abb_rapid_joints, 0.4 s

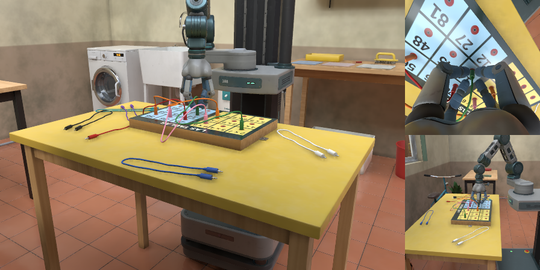R joints 73 -98 22 124 0 33 -59, 402 -24 75, 1 1 -100, 11 99 1, 24, tips 0 -21 155, 20 0 155, 0 22 156, -23 0 156. Torso joints 574. Base. Camera 1471 548 349, -85 -44 -31, -46 89 -1
MoveAbsJ [73.5,-98.1,22.1,124.3,0.0,32.9,-58.9], vmax, fine, tool0;
g_MoveTo 24.0;
Set_thumb [0.0,-20.8,155.5];
Set_index [20.4,0.0,155.2];
Set_middle [0.0,22.2,156.0];
Set_ring [-22.8,0.0,156.2];
Set_torso [573.6];
Set_base [0.0,0.0,0.0];

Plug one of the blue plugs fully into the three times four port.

MoveAbsJ [72.3,-96.9,11.2,122.6,0.0,45.6,-58.9], vmax, fine, tool0;
g_MoveTo 30.8;
Set_thumb [0.0,-24.6,157.3];
Set_index [25.0,0.0,157.6];
Set_middle [0.0,24.4,157.0];
Set_ring [-25.1,0.0,157.6];
